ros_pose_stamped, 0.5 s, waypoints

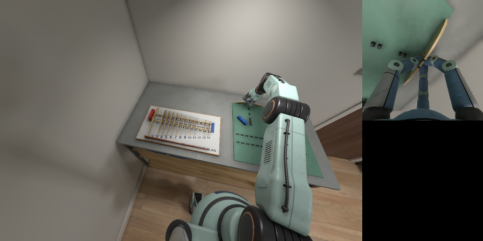R 739 -147 46, 23 1 -97, 97 3 23, 1, tips 0 -9 147, 6 6 145, -5 6 145. Base. Camera 37 224 737, 53 11 -84, 20 -98 0
pose: {position: {x: 0.7391, y: -0.1470, z: 0.0457}, orientation: {x: 0.690, y: 0.714, z: 0.082, w: 0.079}}
gripper: {position: 0.0007}
thumb: {thumb_x: 0.0000, thumb_y: -0.0089, thumb_z: 0.1469}
index: {index_x: 0.0063, index_y: 0.0056, index_z: 0.1449}
middle: {middle_x: -0.0053, middle_y: 0.0057, middle_z: 0.1453}
base: {forward: 0.0000, left: 0.0000, turn_left: 0.000}

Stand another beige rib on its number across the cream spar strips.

pose: {position: {x: 0.7277, y: -0.1182, z: 0.1022}, orientation: {x: 0.717, y: 0.690, z: 0.074, w: 0.072}}
gripper: {position: 0.0020}
thumb: {thumb_x: 0.0000, thumb_y: 0.0078, thumb_z: 0.1374}
index: {index_x: -0.0067, index_y: -0.0064, index_z: 0.1359}
middle: {middle_x: 0.0077, middle_y: -0.0073, middle_z: 0.1353}
base: {forward: -0.0001, left: 0.0000, turn_left: 0.000}
